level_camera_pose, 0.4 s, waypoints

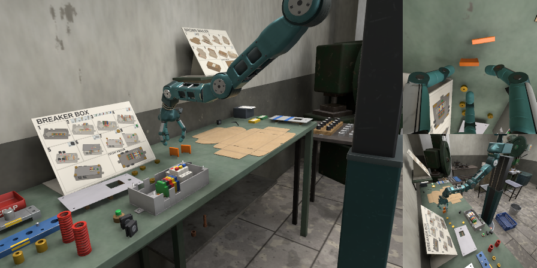R -159 346 1175, 0 100 0, 49 0 -87, 68, tips 0 -43 152, 37 21 152, -36 21 153. Base. Camera 433, -1 27 96, 100 6 0
R460586544500600500549500413068t500500500i500500500m500500500 B500500500

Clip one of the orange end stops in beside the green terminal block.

R460598544500600500550500413068m501500500
